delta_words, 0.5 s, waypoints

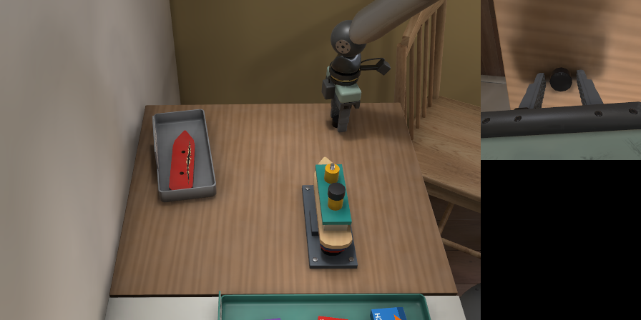R 218 915 1096, 0 100 0, 19 0 -98, 44. Base. Camera 929, -1 69 72, 100 2 0

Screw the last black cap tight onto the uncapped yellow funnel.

R up 1 close 44 B500500500
